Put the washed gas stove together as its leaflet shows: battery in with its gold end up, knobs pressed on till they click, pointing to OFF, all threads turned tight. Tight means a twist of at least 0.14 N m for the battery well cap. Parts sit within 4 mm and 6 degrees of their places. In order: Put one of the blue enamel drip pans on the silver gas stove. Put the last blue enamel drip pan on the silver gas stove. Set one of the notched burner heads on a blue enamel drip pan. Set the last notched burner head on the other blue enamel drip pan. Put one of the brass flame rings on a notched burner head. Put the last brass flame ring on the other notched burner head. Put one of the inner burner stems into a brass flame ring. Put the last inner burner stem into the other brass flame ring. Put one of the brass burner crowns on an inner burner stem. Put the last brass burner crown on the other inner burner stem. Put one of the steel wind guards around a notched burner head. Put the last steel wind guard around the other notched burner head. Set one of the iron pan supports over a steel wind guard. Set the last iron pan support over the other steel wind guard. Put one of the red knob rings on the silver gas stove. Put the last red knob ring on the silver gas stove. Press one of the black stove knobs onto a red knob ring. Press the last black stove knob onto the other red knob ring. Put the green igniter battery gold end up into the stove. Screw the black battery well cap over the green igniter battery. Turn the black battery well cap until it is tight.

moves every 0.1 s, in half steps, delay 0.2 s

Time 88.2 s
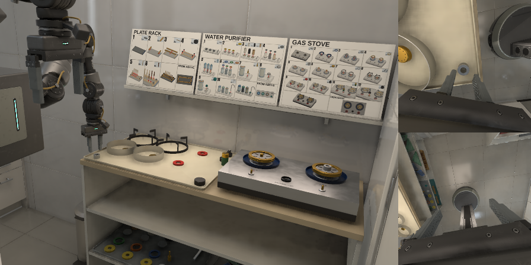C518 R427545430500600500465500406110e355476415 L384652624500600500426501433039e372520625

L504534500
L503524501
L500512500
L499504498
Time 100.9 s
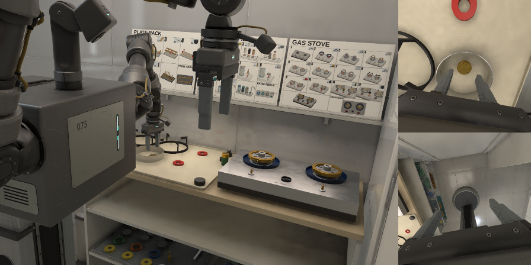C518 R511545400500600500466500406110e439476384 L451648633500600500438500421052e442525597

hold
hold
L500512500
L501524502
L503544501
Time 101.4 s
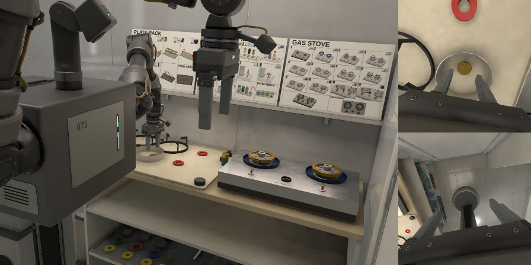C518 R511545400500600500466500406110e439476384 L452648633500600500438500421052e443525597

L500554500
L500550500
L500534500
L500516500
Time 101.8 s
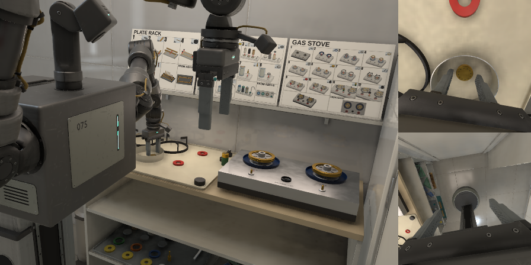C518 R511545400500600500466500406110e439476384 L452658633500600500438500421052e444533600

hold
hold
L500498500500500500479
hold
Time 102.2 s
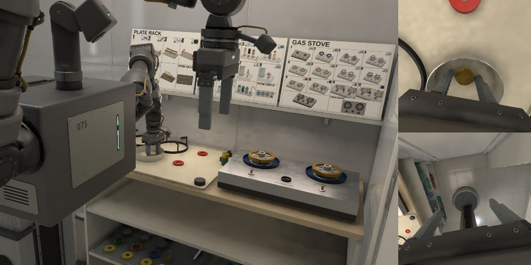C518 R511545400500600500466500406110e439476384 L452660633500600500438500421052e445535601

hold
L499500498
L499498498500500500490
L499484498500500500490e491488496
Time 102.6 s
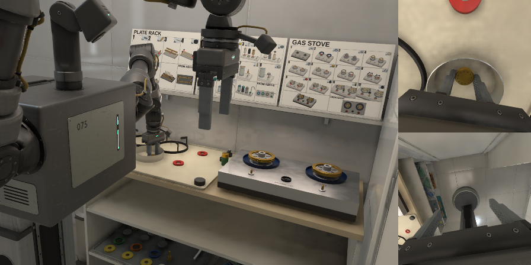C518 R511545400500600500466500406110e439476384 L452660633500600500438500421041e445535601

L500464500500500500490
L503438498
L516426493
L543432482
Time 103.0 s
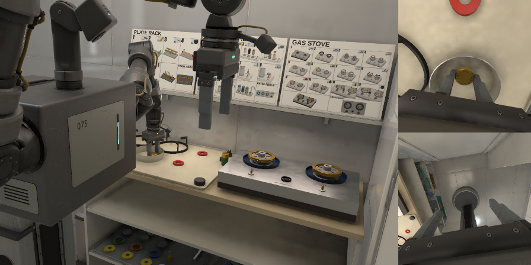C518 R511545400500600500466500406110e439475384 L452654633500600500438500421041e443530599

L573450470
L599468462
L608474459e541480490
L612476457e542488492
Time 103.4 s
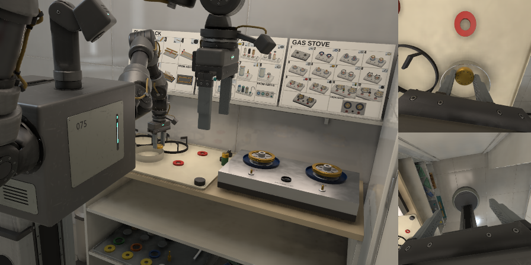C518 R511545399500600500466500406110e439475384 L462644629500600500438500421041e446522596

L612476454e544490492
L612476454e550494494
L612476454e550498494
L613476456
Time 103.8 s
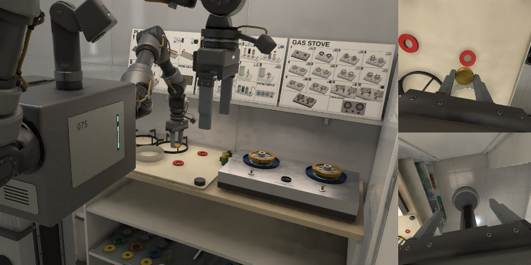C518 R511545400500600500466500406110e439476384 L483639621500600500438500421041e455519594

L613476456
L612476457
L612476457
L615476455
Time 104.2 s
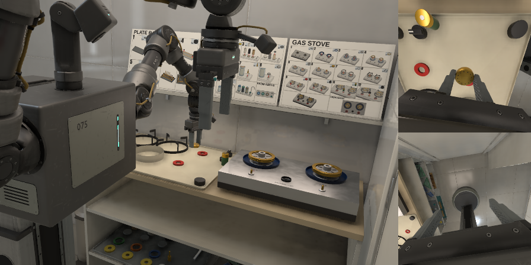C518 R511545400500600500466500406110e439476384 L508634612500600500438500421041e468519592

L613476456
L615476455
L613476456
L612476454
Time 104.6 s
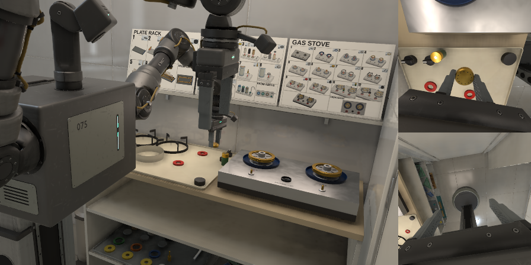C518 R511545400500600500466500406110e439476384 L528630605500600500438500421041e477521591

L613474456
L613474456
L615474455
L612476454
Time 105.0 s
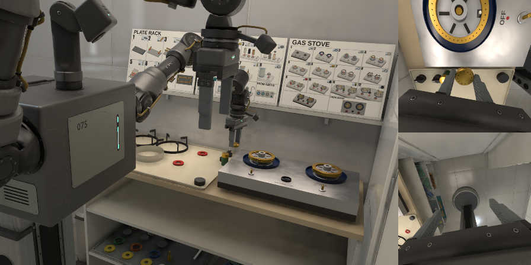C518 R511545400500600500466500406110e439476384 L549626597499600500439500421041e493524586

L604478457
L580482466
L554486477
L526490489
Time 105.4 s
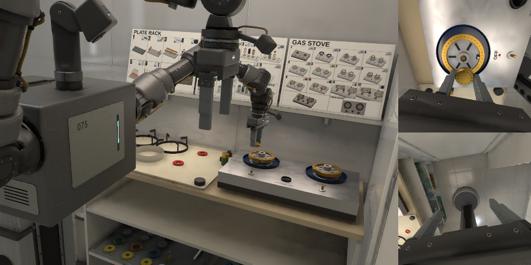C518 R512545400500600500466500406110e439476384 L572621588499600500438500421041e514526571

hold
hold
L500498500
hold
